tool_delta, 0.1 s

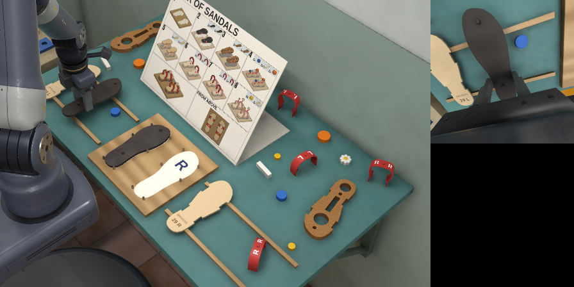R -354 1132 1165, 0 100 0, 66 0 -75, 44. Base. Camera 1176, 0 75 67, 100 0 0

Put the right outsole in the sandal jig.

R500564487500501501499 B500500500
